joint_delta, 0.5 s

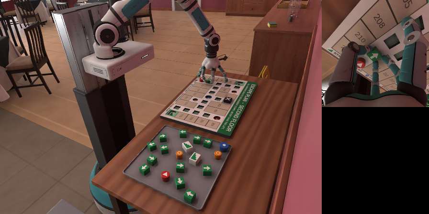R joints -55 51 95 0 34 139, 383 457 39, 0 0 -100, 9 -100 0, 34, tips 0 -26 147, 89 -29 145, 14 20 147, -15 20 146, -90 -29 145. Torso joints 746. Base. Camera 956 -676 689, -55 63 -55, 78 61 -9

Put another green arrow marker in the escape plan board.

R549426601501472380512t500495500i523493485m504505500r496505500l478493485 B500500500
